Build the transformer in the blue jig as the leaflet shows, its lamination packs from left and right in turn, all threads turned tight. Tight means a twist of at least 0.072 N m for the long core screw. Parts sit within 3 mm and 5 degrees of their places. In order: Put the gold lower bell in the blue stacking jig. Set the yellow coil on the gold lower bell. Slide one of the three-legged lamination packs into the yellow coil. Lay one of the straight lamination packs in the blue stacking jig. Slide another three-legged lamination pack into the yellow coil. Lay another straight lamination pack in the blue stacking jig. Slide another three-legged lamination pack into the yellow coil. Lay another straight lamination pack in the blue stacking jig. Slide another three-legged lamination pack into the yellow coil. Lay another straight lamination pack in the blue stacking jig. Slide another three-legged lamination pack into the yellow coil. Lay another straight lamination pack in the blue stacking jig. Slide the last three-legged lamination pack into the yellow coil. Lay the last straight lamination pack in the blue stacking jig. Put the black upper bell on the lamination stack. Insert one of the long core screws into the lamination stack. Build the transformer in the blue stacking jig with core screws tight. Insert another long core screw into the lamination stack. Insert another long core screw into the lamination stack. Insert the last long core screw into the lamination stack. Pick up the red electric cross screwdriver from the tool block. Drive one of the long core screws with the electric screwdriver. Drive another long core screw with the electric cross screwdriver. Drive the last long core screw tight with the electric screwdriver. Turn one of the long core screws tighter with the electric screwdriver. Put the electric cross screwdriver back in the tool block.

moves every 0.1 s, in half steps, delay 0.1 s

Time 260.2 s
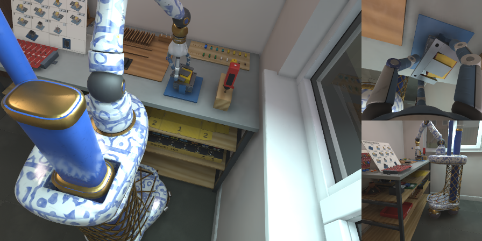C551 R507667464500600500589500454088t500486647i562533648m437534648e458552426

R502480496500490500500
R502482492500478500500
R503490486499462498500
R505492482499444498500
R507494478499430498500
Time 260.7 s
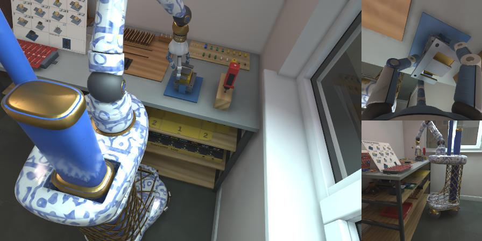C551 R507664462500600500596500474088t500486647i562533649m437534648e459549421

R506494477500426500500
R506496477500424500500
R506496477499426498500
R509496477499426498500
R512496478499424498500
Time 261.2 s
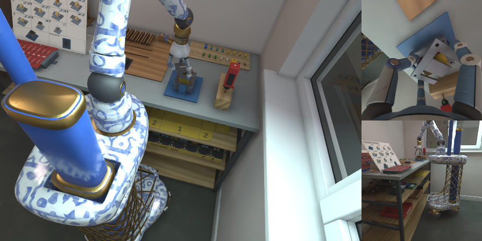C551 R509663456500600500592500539088t500486647i562533649m437534648e464546415

R518496481500424500500
R524496486500424500500
R529498490499424498500
R529498490499426498500
R531498489500424500500
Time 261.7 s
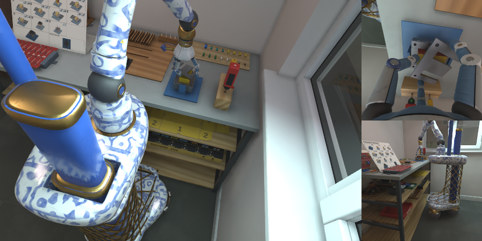C551 R515663452500600500546500589088t500486647i562533649m437534648e470546412

R531498489500424500500
R532498491501424497500
R532496493499426498500
R537494497498424497500
R543494503493424493500
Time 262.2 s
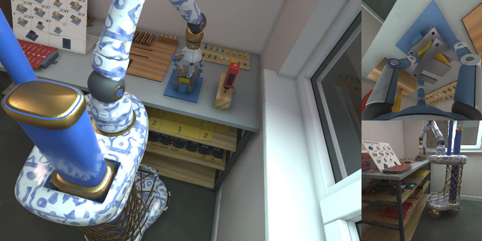C551 R523663450501600499480501598088t500486647i562533649m437534648e477547410

R545494506491426489500
R546492508491426489500
R546492508492426488500
R547492510492426488500
R545492511491428489500
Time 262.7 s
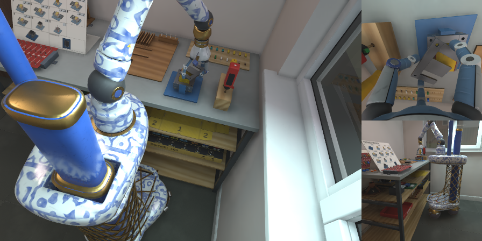C551 R535662451512599495423512563088t500486647i562533649m437534648e481550411

R540492507491438489500
R532496505494448492500
R521510503497464495500
R513526501498480497500
R506532501
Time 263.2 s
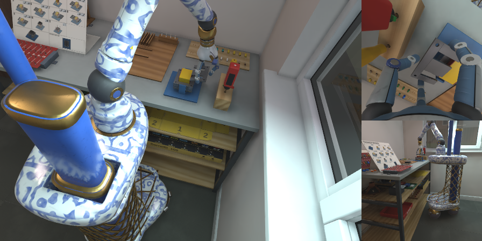C551 R544663453520598496404521521088t500486647i562533649m437534648e485552412

R500530500
R498518501
R499506498500500500500
hold
hold
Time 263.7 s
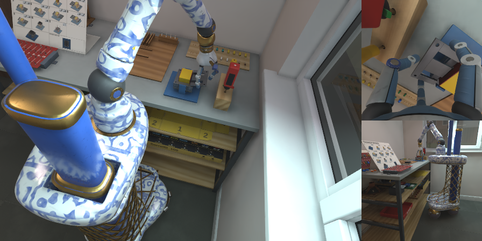C551 R545668453521598496404521520088t500486647i562534649m437534648e487554414

R498502501499498506500e503506508
R498506504497498509500e510510508
R496510505498498516500
R494512502503500522500
R494514499505500526500
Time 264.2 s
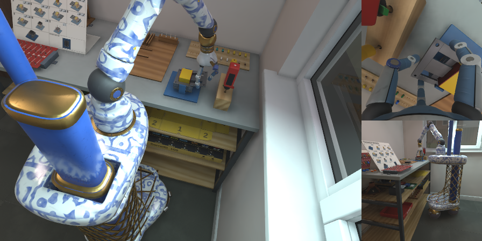C551 R544670454513599495403514518088t500486647i562534649m437534648e491556414

R497510499505500523500
R498506501503500515500
hold
hold
R499498498
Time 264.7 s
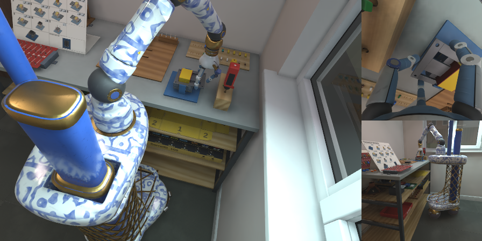C551 R543672454500600497402501518088t500486647i562533649m437534648e496559413

R499498498501500502500
R496498498
R492500498502500503500
R491500501
R492498503
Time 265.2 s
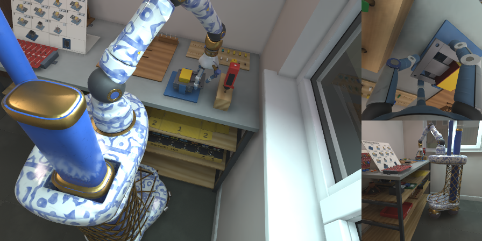C551 R542673454499600499402499519088t500486647i562534649m437533648e496559412

R492498503
R489498502
R484498501500502500500
R477498498498506501500
R474498500498506501500
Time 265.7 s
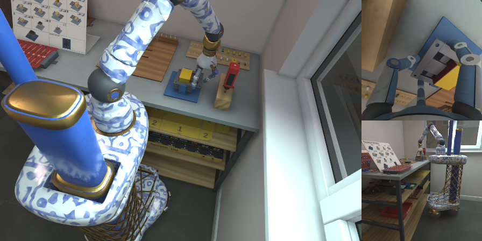C551 R539673454499600499402500520088t500486647i562533649m437533648e494558412

R477498501500506500500
R484498501
hold
hold
hold
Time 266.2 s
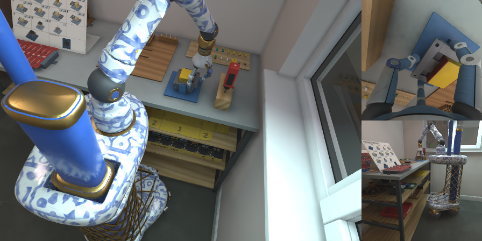C551 R535673455499600498403500523089t500486647i563534649m436534648e492556412

Ri504502500m496502500
Rm497502501
hold
R500500500i503503500m498502500
Ri501502499m500502499
hold
Rm501502499
Ri500501499
Ri500501499m500501499
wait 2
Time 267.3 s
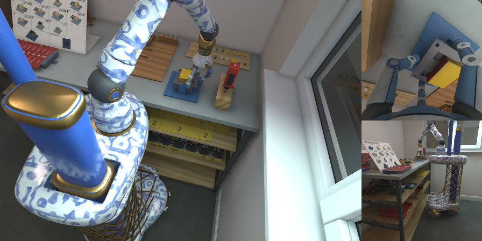C551 R535673455499600498403499523095t500486647i566538647m434538647e492556412

hold
R500490500
R502480499499500496500
R507480500498500489500
R512486499497498481500
R518488498494498473500
R521486496493500468500
